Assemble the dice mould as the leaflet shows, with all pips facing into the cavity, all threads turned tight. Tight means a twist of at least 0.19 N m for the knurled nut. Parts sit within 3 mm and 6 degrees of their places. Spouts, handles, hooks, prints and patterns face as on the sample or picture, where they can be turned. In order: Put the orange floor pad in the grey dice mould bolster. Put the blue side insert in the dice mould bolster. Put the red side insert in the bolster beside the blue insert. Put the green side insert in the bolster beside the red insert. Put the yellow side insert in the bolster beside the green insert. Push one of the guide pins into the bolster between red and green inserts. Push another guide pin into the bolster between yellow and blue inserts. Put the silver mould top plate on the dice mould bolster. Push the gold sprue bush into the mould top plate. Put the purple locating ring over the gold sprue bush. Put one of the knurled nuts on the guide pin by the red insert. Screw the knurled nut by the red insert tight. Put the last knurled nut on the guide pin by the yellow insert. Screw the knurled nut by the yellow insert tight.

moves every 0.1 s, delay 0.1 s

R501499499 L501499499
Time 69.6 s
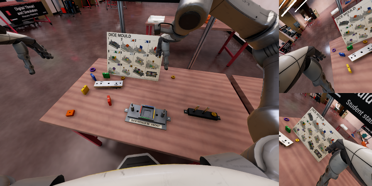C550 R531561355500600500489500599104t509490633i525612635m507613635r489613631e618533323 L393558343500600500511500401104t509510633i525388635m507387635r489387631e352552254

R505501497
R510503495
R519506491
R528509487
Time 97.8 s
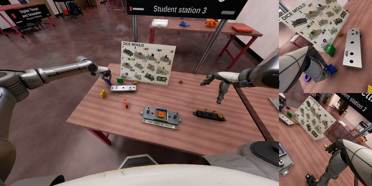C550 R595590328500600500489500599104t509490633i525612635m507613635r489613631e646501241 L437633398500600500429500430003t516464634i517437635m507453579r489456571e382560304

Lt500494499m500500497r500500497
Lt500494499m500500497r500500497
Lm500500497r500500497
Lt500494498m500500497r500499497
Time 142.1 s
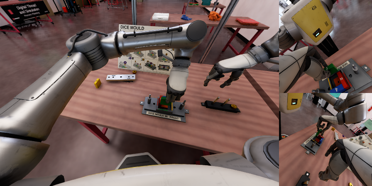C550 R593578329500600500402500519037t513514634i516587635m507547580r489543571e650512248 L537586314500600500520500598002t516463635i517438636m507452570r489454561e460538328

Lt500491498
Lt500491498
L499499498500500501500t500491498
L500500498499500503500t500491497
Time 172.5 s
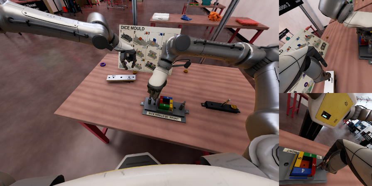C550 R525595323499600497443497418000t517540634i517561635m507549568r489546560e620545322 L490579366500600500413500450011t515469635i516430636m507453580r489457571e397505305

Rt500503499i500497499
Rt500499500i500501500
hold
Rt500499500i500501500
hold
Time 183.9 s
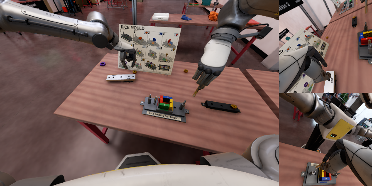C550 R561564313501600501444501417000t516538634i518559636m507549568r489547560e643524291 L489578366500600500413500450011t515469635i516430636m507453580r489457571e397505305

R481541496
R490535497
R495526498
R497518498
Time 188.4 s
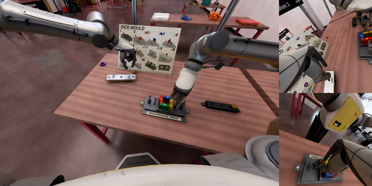C550 R552591317499600500443499418006t516534634i517567636m507547578r489544570e640538300 L489578366500600500413500450011t515469635i516430636m507453580r489457571e397505305

R498491498i501494500r500500501
R498496498t501504500i501494500
Rt501504500i501494500
R499501499t501504500i501494500
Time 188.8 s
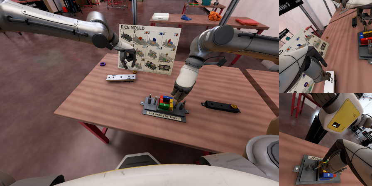C550 R552588316500600501443500418000t517539634i518560636m507547580r489544572e640536300 L489578366500600500413500450011t515469635i516430636m507453580r489457571e397505305

R499502499t500504500
R499504499t501504500
R499505499t500502500
R500506498t500504499i500494498m500500498r500500498
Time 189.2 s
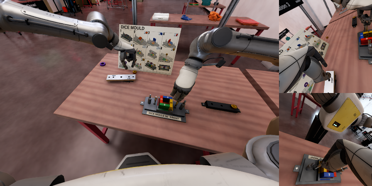C550 R552589317500600501443500418000t517543635i518557636m507547580r489544572e640537300 L489578366500600500413500450011t515469635i516430636m507453580r489457571e397505305

R500508498t500508497i501489496m500500496r500500497
R501510499t501512496i502486495r500500497
R501511500t501512496m500500497r500500497
R501511500t500506498i501491497m500500497r500500497
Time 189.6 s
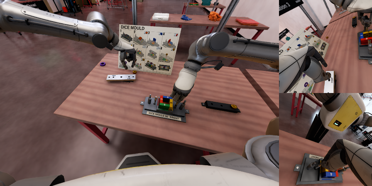C550 R552592317500600501443501418000t518545634i518556636m507547576r489544568e640538300 L490578367500600500413500450011t515469635i516430636m507453580r489457571e397505306

R501514500t500505498m500500497r500500497
R501516500t500505498m500500497r500501497e498506503
R502518500t500505499
Rt500505499
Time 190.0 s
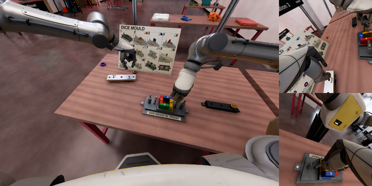C550 R552592318500600502443501418000t518545633i518556636m507547573r489544565e641538301 L490578367500600500413500450011t515469635i516430636m507453580r489457571e398505306

Rt500505499
Rt500505499
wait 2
Lt499504501i500494501m500500505
Lt497516502i500481502m499494524
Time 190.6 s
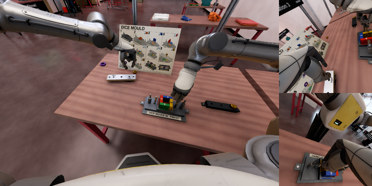C550 R553592318500600502443502418000t518545633i518556636m507547572r489545564e641538301 L490578367500600500413500450012t515470635i516428636m507454581r489457571e398505307

Lt495530501i505468501m498471547
Lt495535498i506467498m497442547
Lt496525496i506478496m500447527
Li506490498m503463507
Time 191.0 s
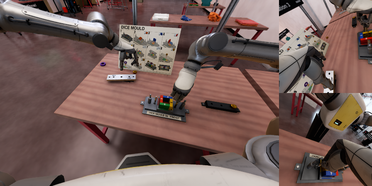C550 R553592318500600502443502418000t518545633i518556636m507547572r489545564e641538301 L490578367500600500413500450092t509505634i522391636m504403635r489457571e398505307

Rt501504499i501491497 Lm503485500
Rt501503499i501492497 Li502499500
R501517498t501504499i502491497r500500501
R501513498i502491497 Lm500499500
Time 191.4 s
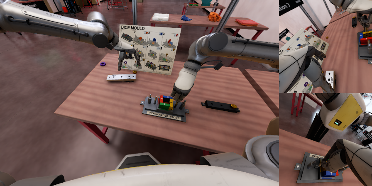C550 R553592318500600502443501418000t518545632i518557636m507547572r489545564e641538301 L490578367500600500413500450104t509510633i526387635m507388635r489457571e398505306

R501508498t500505500i502490497 Lt501496501i500503501m500502500
R501503499 L499502501500498500500t501492501i500506501m500505500
R501498499 L497503502500496500500t502490501i500509501m500508500
R500494498 L493506504500492500500t502490500i500509500m500510500
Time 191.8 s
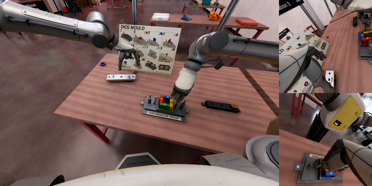C550 R553591317500600501443501418000t517544634i519556636m507547572r489545565e640537300 L489578367500600500415500448092t510502634i525395636m507393635r489457571e397505305

R500490498i501491497 L490508506500487500500t502490500i500509499m500511500
R503485499500505500500t501508497i501491497r500500499 L487511507501482500500t501496500i500509499m500511500
R507481501500511500500t501510497i501490497m500500499 L486513508501479500500t501496500i500503500m500505500
R515480503500518500500t501511496i502489496m500501498r500501498 L485514509500476500500t501497500i500503500m500504500
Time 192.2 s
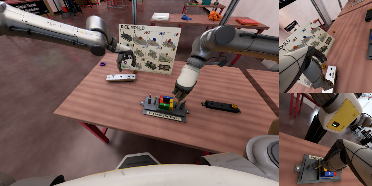C550 R554586317500600501437500422000t517543634i518555635m507547572r489545564e642534297 L484583370500600500430500429072t511494634i525405635m507405635r489457571e396506305

R521482505500523500500t501512496i502488495m500501498r500501498 L484515510500474499500t500498500m500501500e497513505
R526485507500527500500t501512496i502487495m500501497r500501498 L485515510501474500500t500494500i500505500m500503500r500500497
R527486508500530500500t501512496r500501498 L485515509501474500500t500499500i500501500m500501500r499500500
R528488508500530500500t500504499i501495499m500501497r500501498 L485516509500474500500t500498500i500501500m500502500r500500501
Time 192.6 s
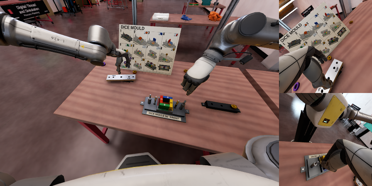C550 R564580321500600500413500451000t518544634i518555636m507549569r489546562e649525279 L478589375500600500461500408065t512489634i525408636m507408635r489457570e394511307

R528489508500530500500t501502499i501496499m500500501r499500500 L485517509500474500500t500502500i500499500m499500500
R528491507500528500500m500499503r500499502 L487516508500477500500m500499500
R527493507500525500500m500499504r500499503 L489516507500480500500m500499500e509509509
R523498506500519500500m500499503r500499503 L492514505501485500500e509508508
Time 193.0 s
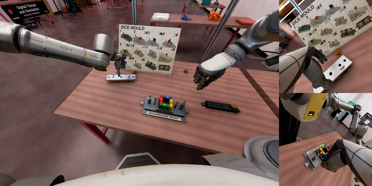C550 R576576324500600500401500489000t517543634i518555636m507548571r489546563e652517261 L473596379501600500493500400067t512490634i525408636m507407635r489457572e396516310

R517502505500514500500 L494511503501489501500e507508507
R510505502500508499500m500500501 L496508501500494501500
R504506500501504499500m500500501 L498506500
Ri501497499
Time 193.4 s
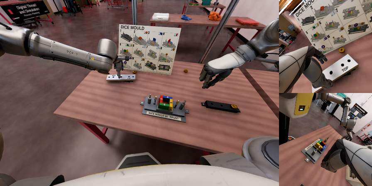C550 R581578326500600500400500504000t517543634i518555636m507548573r489545565e651514255 L471600380500600500504500400067t512491634i525408636m507407635r489457572e398519312

Rt501503499 L499501499
hold
Rt501503499i500499500r500500501
Rm500500501r500499502
Rt501504498i500498499
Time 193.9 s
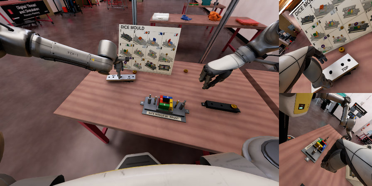C550 R581578326500600500400500504000t517542634i519555636m507547573r489545565e651514255 L471601380500600500504500400067t512491634i525408636m507407635r489457572e398519312

hold
Rr500500499
hold
hold
Rm500500499
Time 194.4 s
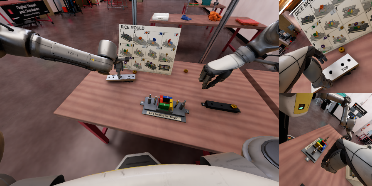C550 R581578326500600500400500504000t517543633i519556636m507547573r489544565e651514255 L471600380500600500503500400067t512491634i525408636m507407635r489457572e398519312

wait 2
L500503498
L500507498500500499500
L500511499
L499513499
L499513499
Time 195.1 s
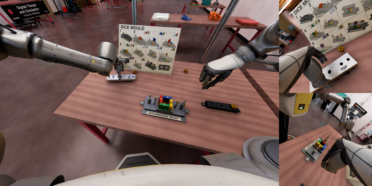C550 R581578326500600500400500504000t517543633i519556636m507547573r489544565e651514255 L471603380500600500504500400067t512491634i525408636m507407635r489457572e398521313

Ri500497499 L499511499
L499509499
L499506499
hold
